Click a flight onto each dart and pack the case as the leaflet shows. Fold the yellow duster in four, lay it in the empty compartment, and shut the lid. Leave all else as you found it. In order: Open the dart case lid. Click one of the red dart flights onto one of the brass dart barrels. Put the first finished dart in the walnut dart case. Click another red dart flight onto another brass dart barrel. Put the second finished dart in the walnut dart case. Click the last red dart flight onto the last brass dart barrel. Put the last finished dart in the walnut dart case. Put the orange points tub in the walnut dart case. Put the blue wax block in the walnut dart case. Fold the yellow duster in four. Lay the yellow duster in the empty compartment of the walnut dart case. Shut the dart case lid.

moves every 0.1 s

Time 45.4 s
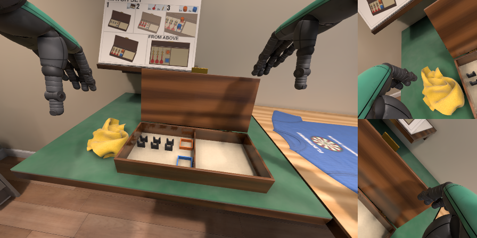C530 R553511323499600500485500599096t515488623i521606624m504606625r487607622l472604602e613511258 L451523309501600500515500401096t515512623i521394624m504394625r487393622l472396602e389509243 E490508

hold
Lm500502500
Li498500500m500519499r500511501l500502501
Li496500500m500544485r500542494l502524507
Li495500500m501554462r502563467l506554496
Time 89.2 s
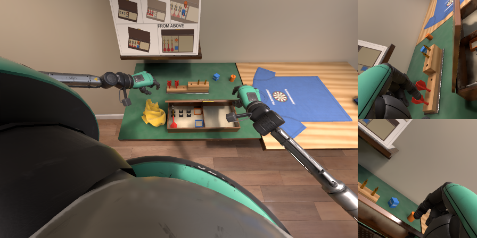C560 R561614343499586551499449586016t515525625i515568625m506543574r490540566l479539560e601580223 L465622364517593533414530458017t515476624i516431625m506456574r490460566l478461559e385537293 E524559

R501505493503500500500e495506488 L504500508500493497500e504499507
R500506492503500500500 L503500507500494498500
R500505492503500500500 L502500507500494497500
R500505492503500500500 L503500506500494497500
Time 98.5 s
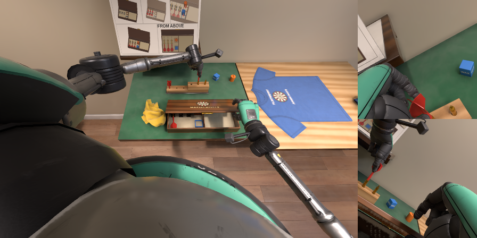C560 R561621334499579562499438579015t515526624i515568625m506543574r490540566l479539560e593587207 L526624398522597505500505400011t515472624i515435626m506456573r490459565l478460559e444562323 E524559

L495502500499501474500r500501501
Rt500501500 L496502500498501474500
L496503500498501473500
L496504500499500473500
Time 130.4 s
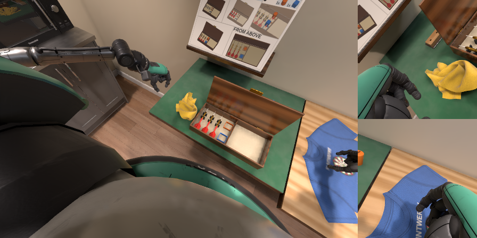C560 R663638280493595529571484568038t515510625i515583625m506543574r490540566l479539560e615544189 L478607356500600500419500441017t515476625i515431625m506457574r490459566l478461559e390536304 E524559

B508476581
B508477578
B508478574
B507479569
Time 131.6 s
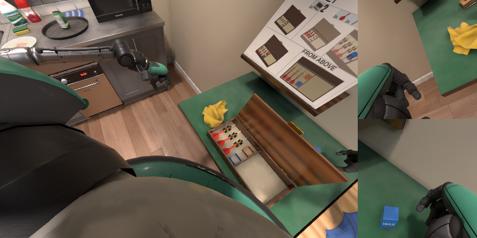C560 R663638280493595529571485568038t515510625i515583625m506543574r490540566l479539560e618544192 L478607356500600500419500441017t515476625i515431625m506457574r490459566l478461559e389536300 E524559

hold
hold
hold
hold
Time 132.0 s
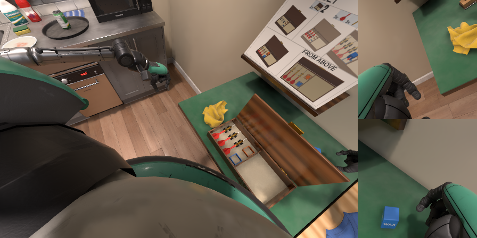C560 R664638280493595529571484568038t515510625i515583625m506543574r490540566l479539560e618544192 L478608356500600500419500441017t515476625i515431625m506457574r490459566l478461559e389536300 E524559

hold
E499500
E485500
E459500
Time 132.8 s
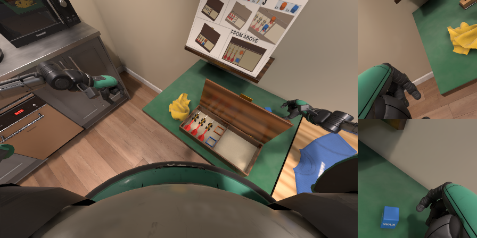C560 R624638351480595523532484593038t515510625i515583625m506543574r490540566l479539560e624544251 L424607333500600500455500411017t515476625i515431625m506457574r490459566l478461559e371536242 E497559

E363500
E379500
E408500
E444500
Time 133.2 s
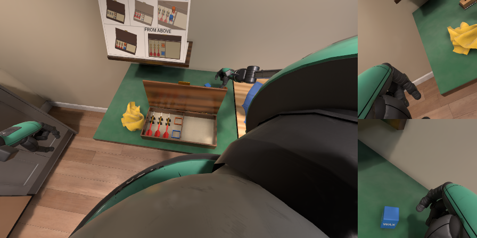C560 R558638394472595511487484598038t515510625i515583625m506543574r490540566l479539560e603544306 L387607289500600500500500400017t515476625i515431625m506457574r490459566l478461559e380536184 E470559

hold
hold
hold
hold
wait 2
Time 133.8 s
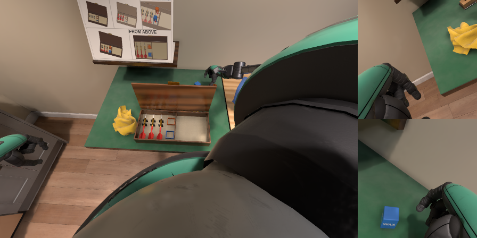C560 R543638399471595509478484596038t515510625i515583625m506543574r490540566l479539560e596544315 L383607279500600500509500400017t515476625i515431625m506457574r490459566l478461559e385536173 E465559

R511501498500502500500
R521501496500503500500
R525501494499503500500
R522501495499503500500
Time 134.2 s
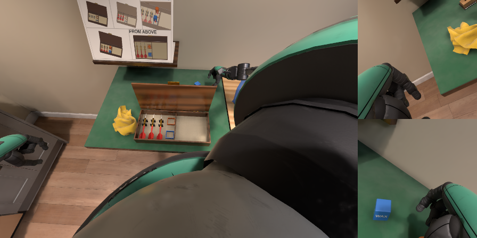C560 R550639398471595509481485597038t515510625i515583625m506543574r490540566l479539560e598543313 L383607279500600500509500400017t515476625i515431625m506457574r490459566l478461559e385536173 E465559

R514501498
hold
hold
hold
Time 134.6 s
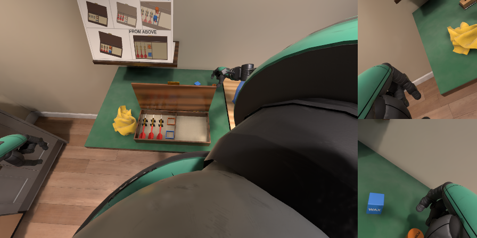C560 R553639397472595509483485597038t515510625i515583625m506543574r490540566l479539560e599542312 L383607279500600500509500400017t515476625i515431625m506457574r490459566l478461559e385536173 E465559

R504498502
R508497504
R510497505
R509498504
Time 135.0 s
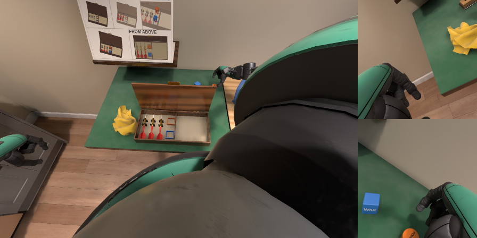C560 R556638399472595509483485597038t515510625i515583625m506543574r490540566l479539560e599541312 L383607279500600500509500400017t515476625i515431625m506457574r490459566l478461559e385536173 E465559

R505498502
R502499501
hold
hold
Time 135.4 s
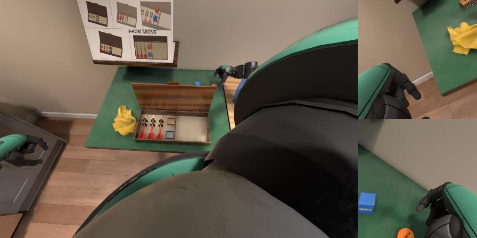C560 R557638399472595509483485597038t515510625i515583625m506543574r490540566l479539560e599541312 L383607279500600500509500400017t515476625i515431625m506457574r490459566l478461559e385536173 E465559

R500510500i500497500
R500519500t500503500i500495500
R499523501i500495500
R500523501t500503500i500495500
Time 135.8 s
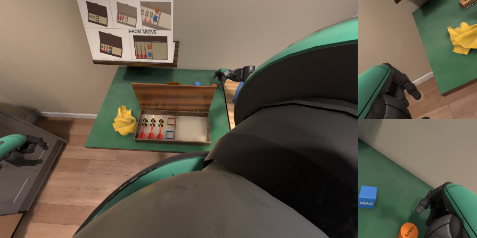C560 R557643399472595509483485597035t515512625i515580625m506543574r490540566l479539560e597547313 L383607279500600500509500400017t515476625i515431625m506457574r490459566l478461559e385536173 E465559

R499517500t500503500i500495500
R499509500t500504500i500495500
R500503500t500504500i500495500
Rt500504500i500495500
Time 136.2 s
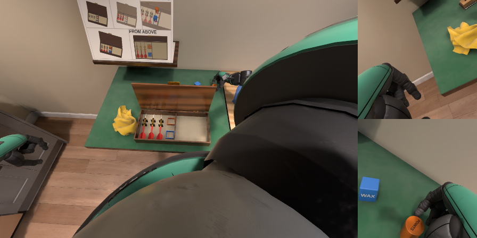C560 R557649399472595509483485597027t515516625i515573625m506543574r490540566l479539560e595551313 L383607279500600500509500400017t515476625i515431625m506457574r490459566l478461559e385536173 E465559

R500499500t500505500i500495500
R500498500t500505500i500495500
Rt500505500i500495500
R500497500t500505500i500495500
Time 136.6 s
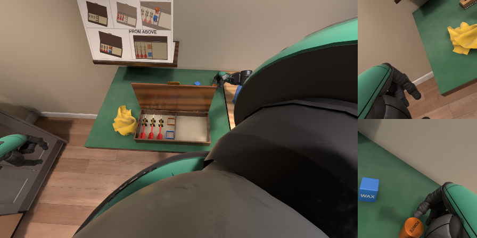C560 R557649399472595509483485597019t515522625i515567626m506543574r490540566l479539560e595551313 L383607279500600500509500400017t515476625i515431625m506457574r490459566l478461559e385536173 E465559

R500490500t500506500i500494500
R500484499t500505499i500495499m500500499r500500499
R501485493501501500500t500510497i501489496m500500497r500500497l500500498
R501488487501501501500t501515496i502485495l501500497
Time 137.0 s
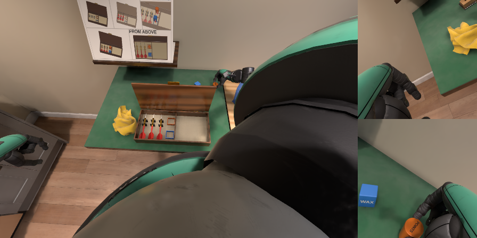C560 R557644399472595510483485597017t515523625i515565626m506543573r490540565l478539559e598547311 L383608279500600500509500400017t515476625i515431625m506457574r490459566l478461559e386536173 E465559

R503489485501500501500m500500497r500500497
R502489486502500501500t501516496m500500497r500500497l501501497
R502490484502501501500m500500497r500500497
R504490475502501502500i502486496m500500497r500500497l500500498
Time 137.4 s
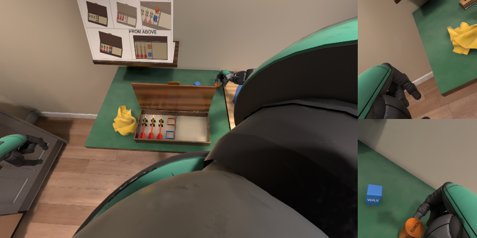C560 R558640392471595512484483597016t515524624i515565625m506544569r490540561l479540555e604546303 L383607279500600500509500400017t515476625i515431625m506457574r490459566l478461559e385536173 E465559

R506489467503501502500t501515497m500500497r500500497l500500498
R508489463504502502500
R506490464504502502500m500500497r500501498l500501498
R505491466503502503500
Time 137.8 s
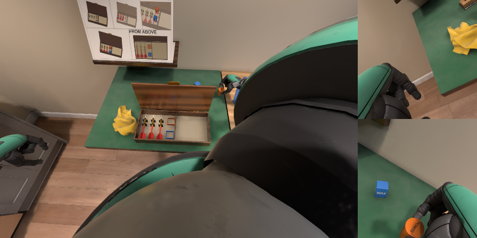C560 R560635377469593518487478597016t515524624i515565625m507544566r491540558l479540553e611548285 L383607279500600500509500400017t515476625i515431625m506457574r490459566l478461559e385536174 E465559

R504491468503501503500e504512451
R502492467503501503500m500501498r499501499l500501499e498518445
R499493464504502504500e492520442
R497493462504502504500e487517442
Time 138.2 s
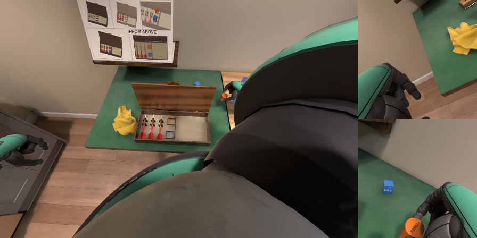C560 R561632363465591523491473596016t515524624i515565625m507545563r490541557l478541552e610555261 L383607279500600500509500400017t515476625i515431625m506457574r490459566l478461559e385536173 E465559

R495495463504501504500r500501499l500500499e484514448
R490497468504501505500e483511457
R487499471504501506500e483508465
R485501472503501506500e477511464
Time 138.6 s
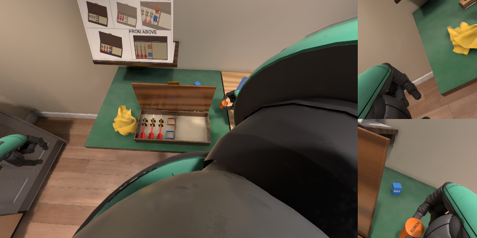C560 R558630350460587528495467594016t515524624i515565625m507545563r490542556l478541551e603560241 L383608279500600500509500400017t515476625i515431625m506457574r490459566l478461559e385536174 E465559

R477503471503501508500e460523456
R462505469504501510500e441533452
R450506473503502509500e451524466
R443505481501503506500e496502498
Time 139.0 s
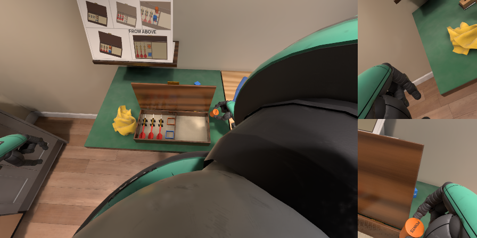C560 R542632336449579534502462593016t515524624i515565625m507545563r490542556l478541551e583570223 L383607279500600500509500400017t515476625i515431625m506457574r490459566l478461559e385536174 E465559

R451503490499502503500e543484535
R467503495497501500500e551483551
R477504498496501498500
R478503498496502497500
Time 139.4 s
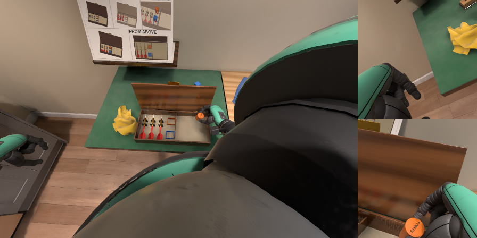C560 R525634333449580533506465593016t515524624i515565625m507545563r490542556l478541551e598565239 L382607278499600500509500400017t515476625i515431625m506457574r490459566l478461559e385536173 E465559

R476500498497502497500
R465499502495502495500
R451500506492503491500
R444501509489504488500e471546550
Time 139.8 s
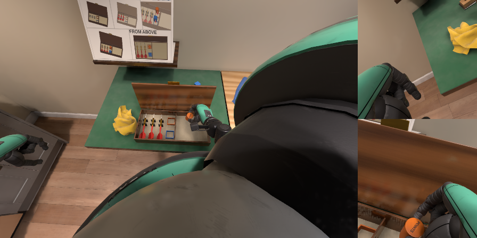C560 R510634334457586529507471595016t515524624i515565625m507545563r490542556l478541551e599573258 L383608279500600500509500400017t515476625i515431625m506457574r490459566l478461559e386536174 E465559

R442501510488505487500e451554538
R449506508490503488500
R462513506493502491500
R478518503496501495500
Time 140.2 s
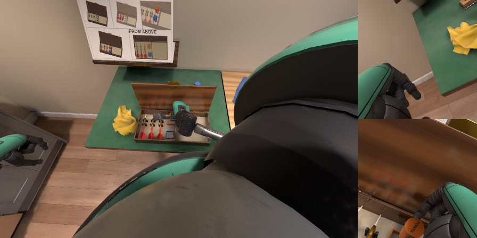C560 R491637336472594519508483598016t515524624i515565625m507545563r490542556l478541551e579592269 L383607278500600500509500400017t515476625i515431625m506457574r490459566l478461559e386536173 E465559

R491519501
R500515501
hold
hold
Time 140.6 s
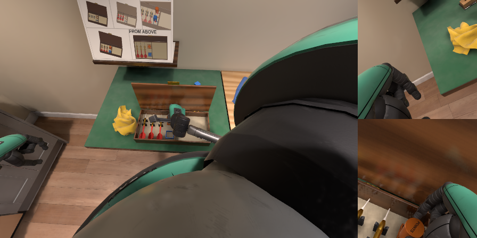C560 R487644337475595517508485598016t515524624i515565625m507545563r490542556l478541551e575593270 L383607279499600500509500400017t515476625i515431625m506457574r490459566l478461559e385536173 E465559

hold
hold
R501500500
R503501501
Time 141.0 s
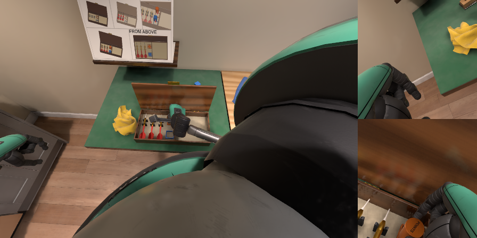C560 R488644337475595517508485598016t515524624i515565625m507545563r490542556l478541551e576593270 L383607279500600500509500400017t515476625i515431625m506457574r490459566l478461559e386536173 E465559

R504502502
R502503501
R500504500
R499505500
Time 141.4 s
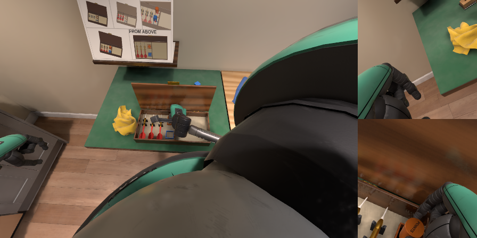C560 R489645337475595517508485598016t515524624i515565625m507545563r490542556l478541551e576593270 L383607279500600500509500400017t515476625i515431625m506457574r490459566l478461559e385536173 E465559

R500505500
R500505500
R500505500
R500505500
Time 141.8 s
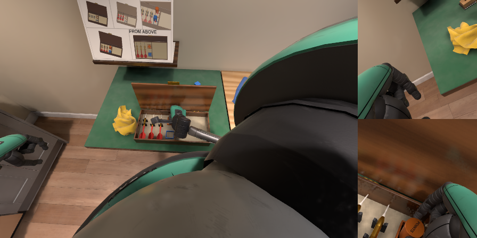C560 R489648337475595517508485598016t515524624i515565625m507545563r490542556l478541551e576593270 L383607279500600500509500400017t515476625i515431625m506457574r490459566l478461559e385536173 E465559

hold
R500501500
hold
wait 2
Re495502490
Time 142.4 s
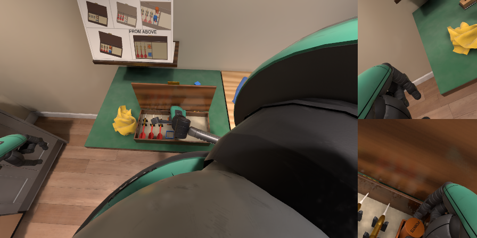C560 R489648337475595517508485598016t515524624i515565625m507545563r490542556l478541551e576593270 L383607279500600500509500400017t515476625i515431625m506457574r490459566l478461559e385536173 E465559

Re491504482
Rt500513497i502488496r500501500e490504480
Rt500505499i501495499e492503484
R501499500t500499500i500501500r500499500e493502488
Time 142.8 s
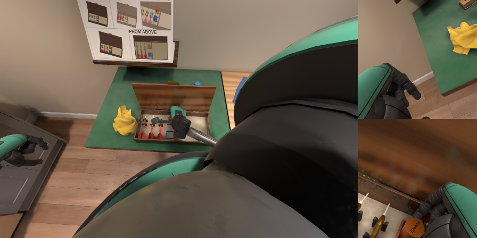C560 R488649337475595517508485598016t515524624i515565625m507545563r490542556l478541551e572595263 L383608279500600500509500400017t515476625i515431625m506457574r490459566l478461559e385536173 E465559

Ri500501500r500499500
R500498501t500498500i500501500
Rt500498500i500502500
R500497500t500496500i500505500m500500501
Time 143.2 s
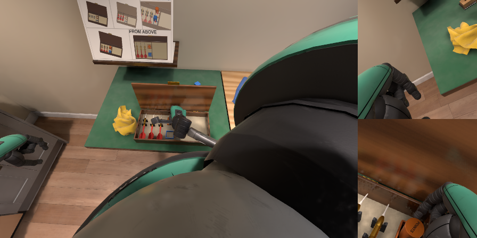C560 R489648337475595517508485598020t515521624i515568625m507545563r490542556l478541551e571595261 L383607279500600500509500400017t515476625i515431625m506457574r490459566l478461559e385536173 E465559

R500491499t500491500i500511500m500499505r500498503l501498503
R500483499t500488500i500514500m500500506r500499506l501498505
R506475499501499500500t500492500m500500506r500499505l500499503
R515471497503497501500t500497500m500500506l500500505
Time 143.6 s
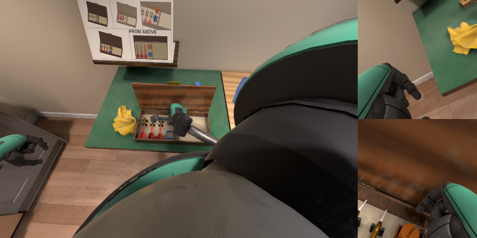C560 R490641337475595517508484598038t515510625i515582626m507544569r490540561l478539555e574594261 L383608279500600500509500400017t515476625i515431625m506457574r490459566l478461559e386536173 E465559

R534478494508493503500r500500502e544472487
R551488491513489505500m500500503r500500502l501500504e558454476
R559494488515487506500r500500502e555444466
R559495488516486507500r500500502e532448450
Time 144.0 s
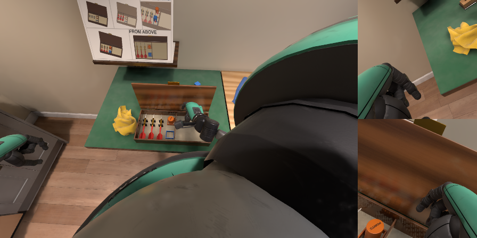C560 R508634334466590528496469595038t515510625i515583625m507544574r490540564l479539559e594577252 L383608279500600500509500400017t515476625i515431625m506457574r490459566l478461559e385536173 E465559

R551497490514488506500r500500502
R541499492510490503500
R536501493508492502500e444506433
R537502494508492502500e440512448
